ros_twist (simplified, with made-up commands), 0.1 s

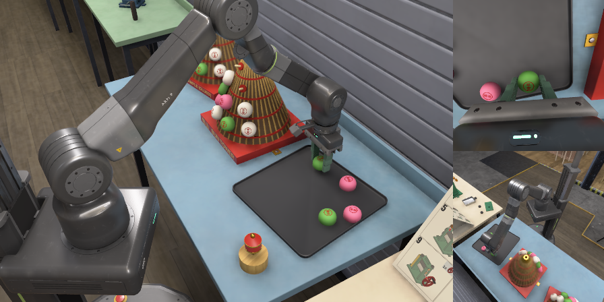R 599 312 33, 0 1 -100, -48 88 1, 44. Base. Camera 434 -615 864, -8 76 -65, 100 6 -6

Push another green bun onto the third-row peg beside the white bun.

twist: {linear: {x: -0.057, y: 0.018, z: 0.090}, angular: {x: 0.66, y: 0.02, z: -1.12}}
gripper: {position: 0.034}
cmd_vel: {linear: {x: 0.000, y: 0.000}, angular: {z: 0.00}}
